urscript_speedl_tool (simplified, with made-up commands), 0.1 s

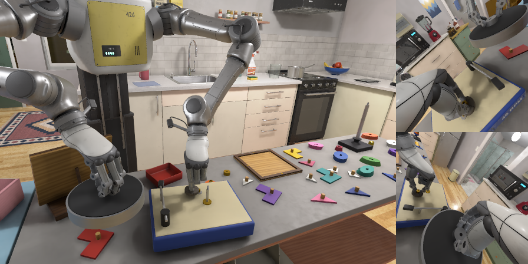R -205 325 463, 0 100 0, 88 0 -48, 29, tips 15 29 134, 26 73 135, 6 75 135, -11 69 131. L -5 412 599, 0 100 0, -7 0 100, 1, tips 16 -37 135, 17 -62 136, 7 -48 71, -11 -45 62. Camera 504, 1 37 93, 100 -3 0

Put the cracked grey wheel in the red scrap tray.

right: speedl(in_tool([0.000, 0.000, 0.000, 0.00, 0.00, 0.00]), a=5)
right: rq_move(220)
right: set_thumb([0.000, 0.000, 0.000])
right: set_index([0.000, 0.000, 0.000])
right: set_middle([0.000, 0.000, 0.000])
right: set_ring([0.000, 0.000, 0.000])
left: speedl(in_tool([0.001, -0.002, -0.063, 0.00, 0.00, 0.00]), a=5)
left: rq_move(254)
left: set_thumb([0.000, 0.000, 0.000])
left: set_index([0.000, 0.000, 0.000])
left: set_middle([0.000, 0.000, 0.000])
left: set_ring([0.000, 0.000, 0.000])
